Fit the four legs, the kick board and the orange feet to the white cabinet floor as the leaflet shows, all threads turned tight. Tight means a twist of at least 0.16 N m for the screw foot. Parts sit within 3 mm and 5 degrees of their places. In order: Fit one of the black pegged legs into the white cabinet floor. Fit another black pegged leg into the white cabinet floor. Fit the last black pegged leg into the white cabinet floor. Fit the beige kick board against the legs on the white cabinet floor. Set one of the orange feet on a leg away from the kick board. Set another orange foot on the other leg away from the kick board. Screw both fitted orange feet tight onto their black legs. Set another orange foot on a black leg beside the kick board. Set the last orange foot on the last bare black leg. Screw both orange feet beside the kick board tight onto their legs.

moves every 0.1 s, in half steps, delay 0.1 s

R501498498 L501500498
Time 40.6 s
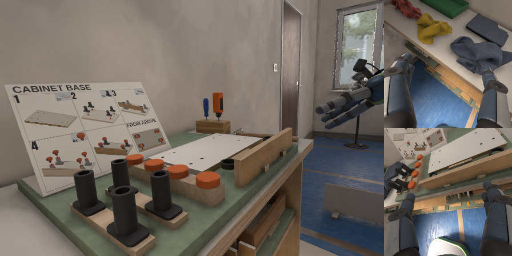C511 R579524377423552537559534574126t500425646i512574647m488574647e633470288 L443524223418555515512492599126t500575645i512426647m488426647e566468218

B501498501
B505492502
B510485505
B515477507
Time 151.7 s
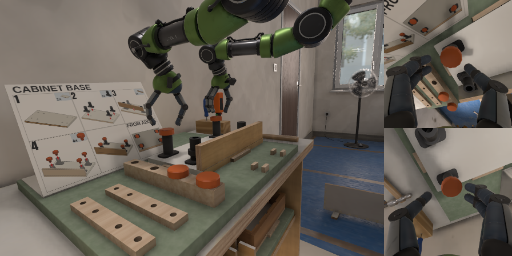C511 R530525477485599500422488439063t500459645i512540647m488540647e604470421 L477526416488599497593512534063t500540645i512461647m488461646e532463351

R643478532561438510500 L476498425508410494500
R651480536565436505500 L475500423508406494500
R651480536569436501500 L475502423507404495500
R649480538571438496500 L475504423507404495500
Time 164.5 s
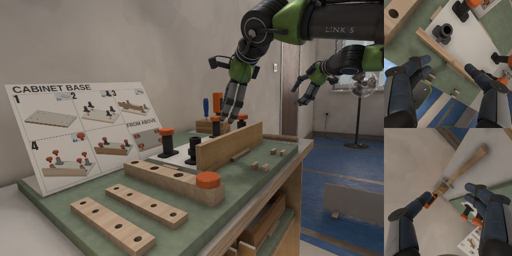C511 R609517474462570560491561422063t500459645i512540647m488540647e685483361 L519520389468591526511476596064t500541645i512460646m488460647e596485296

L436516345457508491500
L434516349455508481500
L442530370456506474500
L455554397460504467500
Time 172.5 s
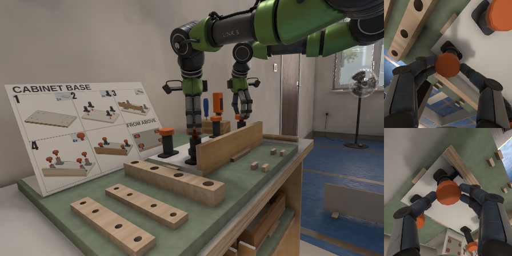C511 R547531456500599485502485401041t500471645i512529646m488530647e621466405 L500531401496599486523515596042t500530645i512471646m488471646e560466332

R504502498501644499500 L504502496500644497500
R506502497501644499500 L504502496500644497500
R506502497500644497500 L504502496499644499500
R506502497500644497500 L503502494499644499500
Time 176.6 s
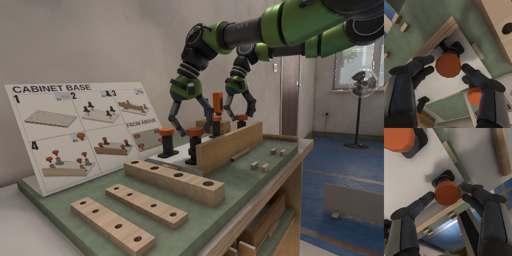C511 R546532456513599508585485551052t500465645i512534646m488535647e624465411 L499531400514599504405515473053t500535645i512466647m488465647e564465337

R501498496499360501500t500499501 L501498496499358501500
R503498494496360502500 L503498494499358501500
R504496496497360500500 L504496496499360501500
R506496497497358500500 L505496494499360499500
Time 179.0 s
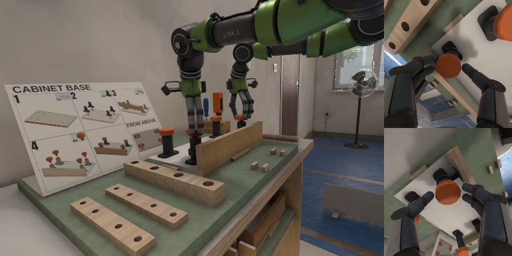C511 R546531456508599487550485415054t500464646i512534646m488535647e626468404 L499531400504599486473515595053t500536645i512466647m488465647e564469330

L501498501501450501500
hold
R501498499499492501500 L501498499
hold
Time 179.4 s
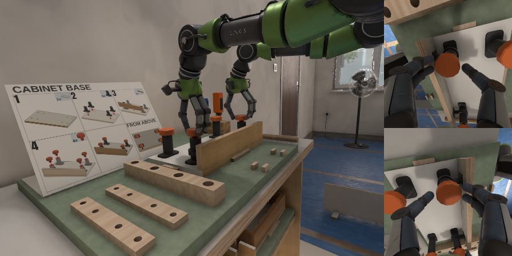C511 R546531456510599491573486433054t500464646i512534646m488535647e627469404 L499531401507599488447514583053t500536645i512466647m488465647e565470330

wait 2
R503498500
hold
R503498500500502500500t500505500i500495500m500495500 Lt500495501i500505500m500505500
R501498499500504500500 L501498499500502500500
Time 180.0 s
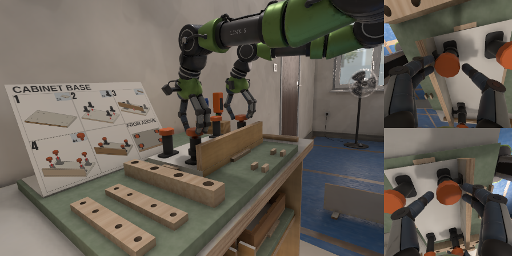C511 R546531456510599490573486433054t500464646i512534646m488535647e627469404 L499531401507599488446514583053t500536645i512466647m488465647e565470330

R501498499500506500500t500505500i500495500m500494500 L501498499500506500500t500495500i500505500m500505500
R501498499500510500500t500506500i500495500m500494500 L503498500500510500500t500495500i500505500m500505500
R503500500500522500500t500501500i500501500m500494500 L503498500500522500500t500499500i500505500m500501500
R504500498500540500500t500504499i500498500m500497499 L503498500500540500500t500496499i500503499m500503499
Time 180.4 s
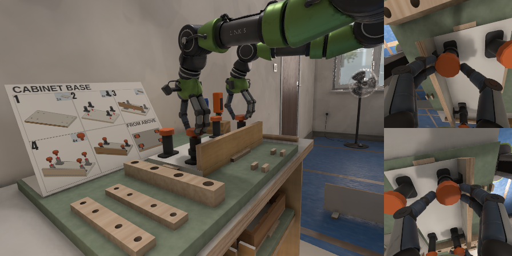C511 R546531456510599490570486430044t500469646i512530647m488530647e627469404 L499531401507599488449514585044t500531646i512470647m488469647e564469330

R504500498501566499500t500510497i500492498m500492497 L504500498500566500500t500489497i500507498m500508498
R504500498501596499500t500516495i500487497m500488496 L504500498500596500500t500483495i500511497m500512497
R506500500500620500500t500517495i500487497m500486496 L506500500501620499500t500483495i500512497m500513497
R506500500500634500500i500487497 L506500500501634499500i500513497m500514497
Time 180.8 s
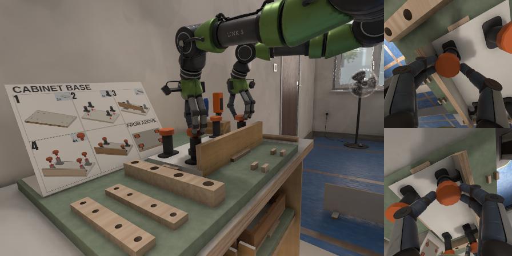C511 R546532456506599486539485409042t500470645i512530646m488529646e624468404 L500532401501599485485515598042t500529645i512471647m488470647e562468330

R506500500503640500500 L507500498501640499500
R504500498501640499500 L506500497501640499500
R504500498501640499500 L506500497501640499500
R504500498501640499500 L504500496501640499500
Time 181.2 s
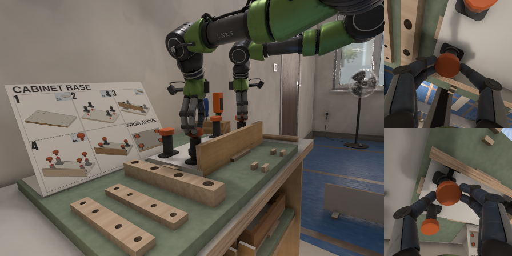C511 R547532456495599486465485408041t500471645i512530646m488529646e618463406 L500532401491599488557515580041t500529645i512471646m488470647e557463334

R504500498501640499500 L504500496500640497500
R506500497501640499500 L504500496500640497500
R506500497499640499500 L504500496499640499500
R504500496499640499500 L501500496499640499500
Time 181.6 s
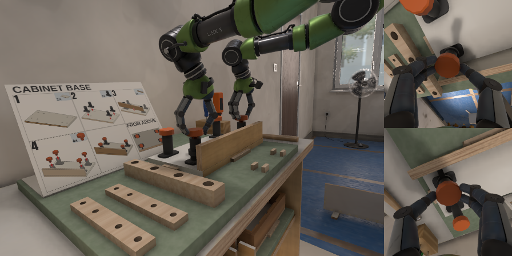C511 R547532456487599495410486459041t500471645i512530646m488529646e612455411 L500532400485599498597515517041t500529645i512471646m488470647e552456340

R504500496499642499500 L501500496499640499500
R503500497499642499500 L501500496499640499500
R503500497499642499500 L501500496497642500500
R501500496499640501500 L500500494497642500500
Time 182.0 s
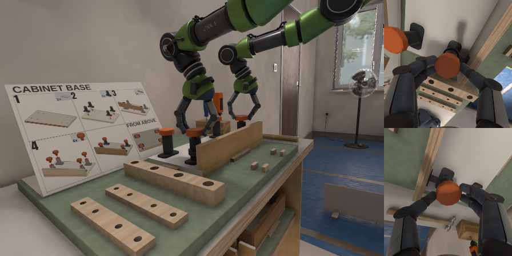C511 R547532456487599506407486535041t500471645i512530646m488529646e608449416 L500532400488599509581515443041t500529645i512471646m488470647e550450345

R501500496499640501500 L498500496499642501500
R501500496499642501500 L500500497499640501500
R500500497499642501500 L500500497499640501500
R497500497500642503500 L499500499499640501500
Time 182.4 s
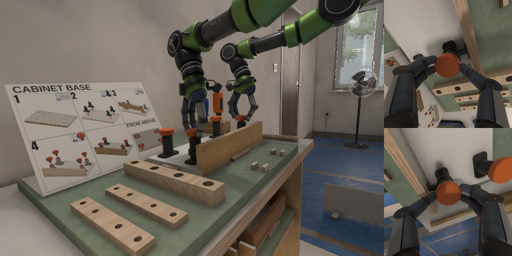C511 R547532455495599513458486590041t500471645i512529646m488529646e612452417 L500532400498599515517515403041t500529645i512471646m488470647e554453345

R499500499499642504500 L497500500500642503500
R499500499499642504500 L497500500500642503500
R499500499499642504500 L499500501499642504500
R497500500500642503500 L499500501499642504500
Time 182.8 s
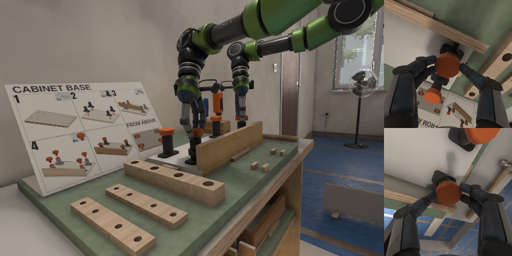C511 R546532455506599513534485593041t500471645i512529646m488529646e619460414 L499532400510599512444515419041t500529645i512471646m488470647e560460341

R499500501500642503500 L500500503502642504500
R500500503503642503500 L500500503503642503500
R500500503503642503500 L499500504503642503500
R499500504503642503500 L500500506503642503500
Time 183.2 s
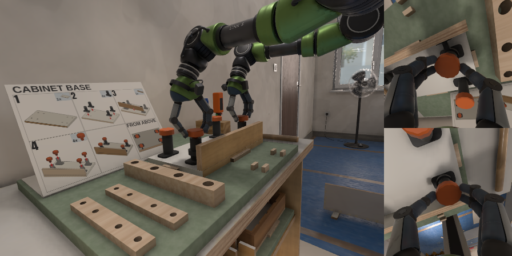C511 R546532456514599505590485542042t500470645i512529646m488529646e625466409 L499532400515599502403515482041t500529645i512471646m488470647e564467335

R499500504503630503500 L500500506503630503500
R500500503503608503500 L502500504503608503500
R500500503503576503500 L500500503503576503500
R500500500503544503500 L501500501504544501500
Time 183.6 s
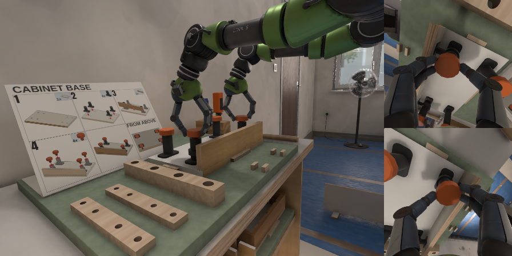C511 R546532456514599495596485475042t500470645i512529646m488529646e628469406 L499532400512599492414515548041t500529645i512471646m488470647e566469331

R500500500
hold
hold
hold
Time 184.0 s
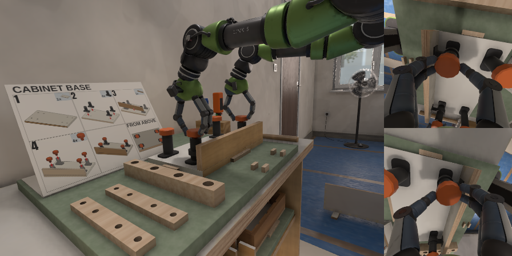C511 R546532456513599494592486462041t500471645i512529646m488529646e628469405 L499532400511599491421514560041t500529645i512471646m488470647e566469331

R501498499500498500500t500512498i500490498m500490498 L501498501501498501500t500488498i500510498m500511498
R501498499500494500500t500504499i500496499m500497499 L501498501501492501500t500496499i500503499m500504499
R501498499500478500500t500499500i500501500m500501500 L500498500501478501500t500501500i500499500m500499500
R501498499500458500500t500498500i500502500m500502500 L501498499503458500500t500502500i500498500m500498500
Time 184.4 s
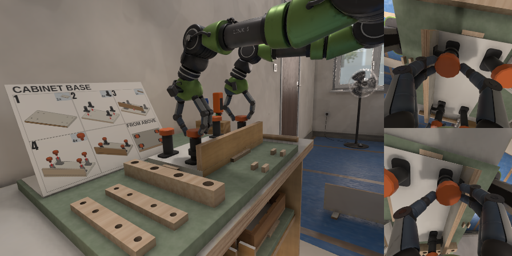C511 R546532456513599495593486466044t500469645i512530646m488530646e628469405 L499532401511599492419514556043t500530645i512471646m488469647e566470331

R503496497500426500500t500497500i500503500m500503500 L500496497501426499500t500503500i500497500m500497500
R501496496500396500500t500497500i500503500m500504500 L501496496500394500500t500503500i500496500m500496500
R503496494500374500500m500503500 L500496497500372500500t500503500m500497500
R501498496499362501500t500498500i500502500 L501498496500364503500
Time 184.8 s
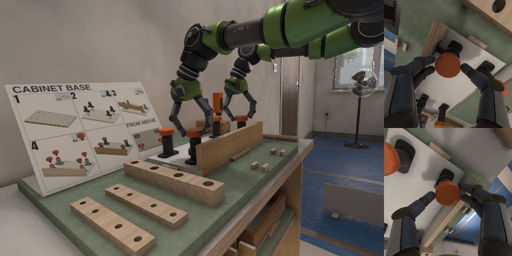C511 R546532456515599502598485514050t500466645i512533646m488533646e627468408 L499532400515599498402515511050t500534645i512467646m488466647e565468333

R501498496499358501500m500501500 L501498496500360503500i500498500
R501498496497358503500m500501500 L501496496500358503500t500501500
R501496496499358501500 L501496496499358501500
R503496494497360500500t500499500 L501496496499358501500
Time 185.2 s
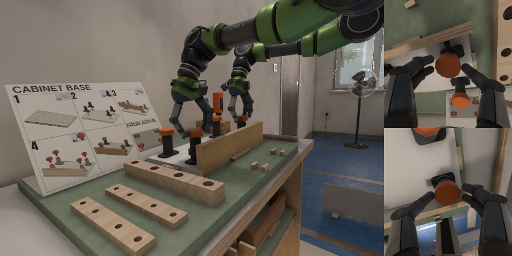C511 R546532456509599512559485580052t500465645i512534646m488534646e622462412 L500532400511599510423515438052t500535645i512466646m488465647e562463339

R504496496497360500500 L501496496497360500500t500501500
R504496496497360500500 L504496496497360500500
R506496497497358500500 L504496496499360499500
R507496495499358499500 L505496494500360500500
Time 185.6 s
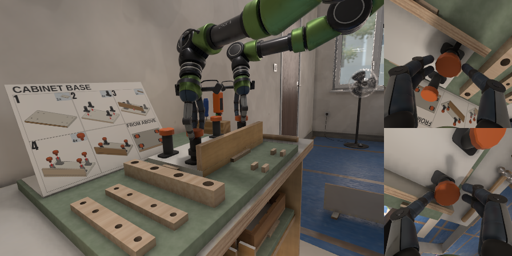C511 R546532456497599514485485598053t500464645i512534646m488534646e615455416 L500532400501599515489515402053t500536645i512465646m488465647e556455345

R507496495499358499500 L504496496500358500500
R507496495499360499500 L507496495499358499500
R506496497499360499500 L506496497499358499500
R507496498500360497500 L506496497500360497500
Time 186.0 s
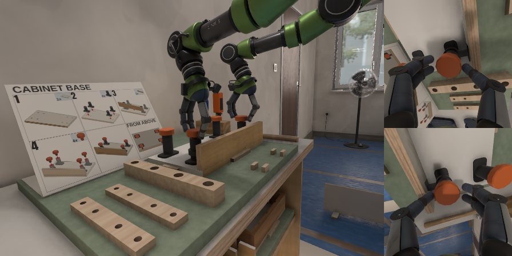C511 R547532456488599508420485559053t500464645i512534646m488534646e610450416 L500532401490599511562515423053t500536645i512465646m488465647e551451346

R506496500501358499500 L506498497501360499500
R506496500501358499500 L507498498501360499500
R504496498501358499500 L506496500501358499500
R504496498501360499500 L504496498501358499500
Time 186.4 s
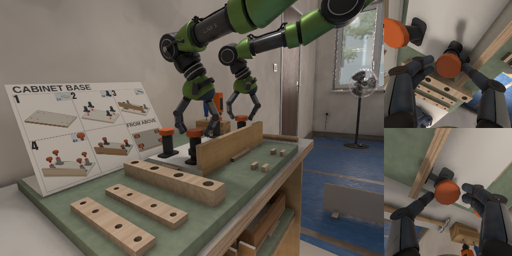C511 R546532456485599497402485485053t500464645i512534646m488534646e611453412 L500532401485599501598515490053t500536645i512465646m488465647e551454342

R504498501501360499500 L503496500501358499500
R501498501501358499500 L503498500501358499500
R501498501501358499500 L501498501501358499500
R501498501503358500500 L501498501501360499500
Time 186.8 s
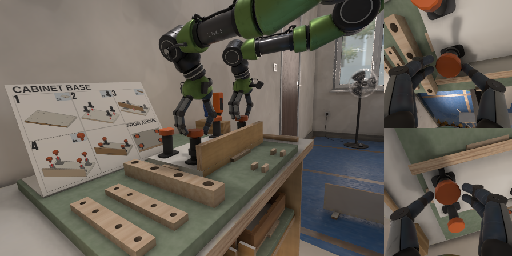C511 R546532456492599487442485420053t500464645i512534646m488534646e616461407 L500532401488599490576515563053t500536645i512465646m488465647e555461335

R501498501503360500500 L501498501503360500500
R503498500503360500500 L501498501503360500500
R500498500501360501500 L501498501503358503500
R500498500501362501500 L500498500501362501500
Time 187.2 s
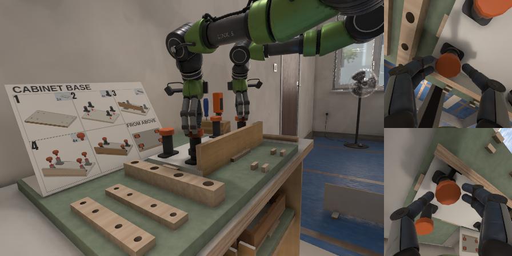C511 R546532456503599485516485402053t500464645i512534646m488534646e623467404 L499532401499599485509515598053t500536645i512465646m488465647e561467331

R500498500501376501500 L500498500503376503500
R500498500501398501500 L500498500503398503500
R500498500501434501500 L501498501503434503500
R500498500500464503500 L501498501501464501500
